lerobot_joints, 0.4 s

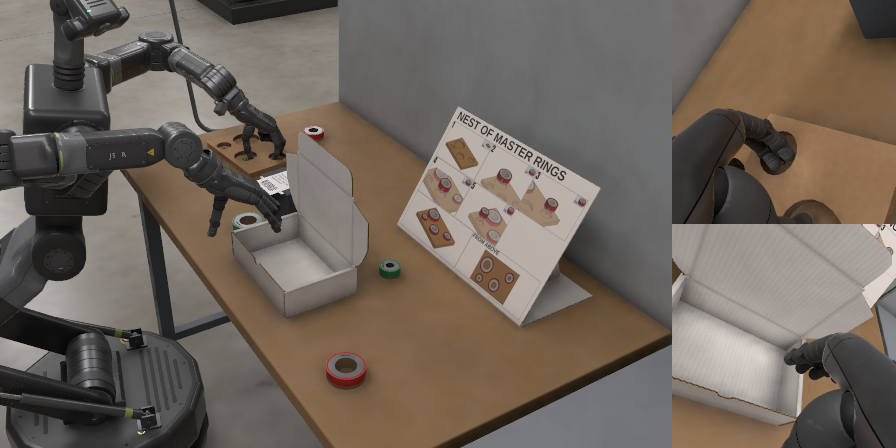R joints 53 131 -37 129 112 -45 14, 338 -430 172, 0 0 -100, 100 0 0, 96, tips 15 -12 123, 21 106 124, 4 106 125, -13 107 122, -28 104 102. L joints 94 50 -87 121 55 -68 57, 500 135 18, 0 0 -100, -94 33 0, 48, tips 15 -15 124, 24 -78 126, 6 -78 125, -10 -41 66, -21 -39 60. Torso joints 170. Base. Camera 124 -1694 981, 25 81 -54, 95 -30 0
{"right_j1.pos": 53.4, "right_j2.pos": 130.9, "right_j3.pos": -37.4, "right_j4.pos": 129.1, "right_j5.pos": 112.2, "right_j6.pos": -45.5, "right_j7.pos": 13.7, "right_grip.pos": 100, "right_thumb_x.pos": 14.9, "right_thumb_y.pos": -12.0, "right_thumb_z.pos": 123.1, "right_index_x.pos": 21.1, "right_index_y.pos": 105.6, "right_index_z.pos": 124.2, "right_middle_x.pos": 3.9, "right_middle_y.pos": 106.3, "right_middle_z.pos": 125.3, "right_ring_x.pos": -12.6, "right_ring_y.pos": 106.7, "right_ring_z.pos": 121.6, "right_little_x.pos": -28.2, "right_little_y.pos": 104.3, "right_little_z.pos": 102.2, "left_j1.pos": 93.7, "left_j2.pos": 50.2, "left_j3.pos": -87.2, "left_j4.pos": 120.6, "left_j5.pos": 54.7, "left_j6.pos": -68.0, "left_j7.pos": 56.8, "left_grip.pos": 50, "left_thumb_x.pos": 15.2, "left_thumb_y.pos": -15.1, "left_thumb_z.pos": 124.3, "left_index_x.pos": 24.0, "left_index_y.pos": -78.1, "left_index_z.pos": 125.5, "left_middle_x.pos": 6.2, "left_middle_y.pos": -78.4, "left_middle_z.pos": 125.4, "left_ring_x.pos": -9.7, "left_ring_y.pos": -40.6, "left_ring_z.pos": 66.1, "left_little_x.pos": -21.4, "left_little_y.pos": -39.1, "left_little_z.pos": 59.8, "t1.pos": 170.4, "forward.pos": 0.0, "left.pos": 0.0, "turn_left.pos": 0.0}

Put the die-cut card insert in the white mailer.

{"right_j1.pos": 53.4, "right_j2.pos": 130.9, "right_j3.pos": -37.4, "right_j4.pos": 129.1, "right_j5.pos": 112.2, "right_j6.pos": -45.5, "right_j7.pos": 13.7, "right_grip.pos": 100, "right_thumb_x.pos": 14.9, "right_thumb_y.pos": -12.0, "right_thumb_z.pos": 123.1, "right_index_x.pos": 21.1, "right_index_y.pos": 105.6, "right_index_z.pos": 124.2, "right_middle_x.pos": 3.9, "right_middle_y.pos": 106.3, "right_middle_z.pos": 125.3, "right_ring_x.pos": -12.6, "right_ring_y.pos": 106.7, "right_ring_z.pos": 121.6, "right_little_x.pos": -28.2, "right_little_y.pos": 104.3, "right_little_z.pos": 102.2, "left_j1.pos": 93.7, "left_j2.pos": 50.2, "left_j3.pos": -87.1, "left_j4.pos": 120.6, "left_j5.pos": 54.7, "left_j6.pos": -68.0, "left_j7.pos": 56.8, "left_grip.pos": 33, "left_thumb_x.pos": 15.3, "left_thumb_y.pos": -23.7, "left_thumb_z.pos": 124.3, "left_index_x.pos": 24.0, "left_index_y.pos": -68.1, "left_index_z.pos": 125.5, "left_middle_x.pos": 6.2, "left_middle_y.pos": -69.4, "left_middle_z.pos": 125.4, "left_ring_x.pos": -9.8, "left_ring_y.pos": -40.6, "left_ring_z.pos": 66.3, "left_little_x.pos": -21.1, "left_little_y.pos": -38.6, "left_little_z.pos": 59.7, "t1.pos": 170.4, "forward.pos": 0.0, "left.pos": 0.0, "turn_left.pos": 0.0}
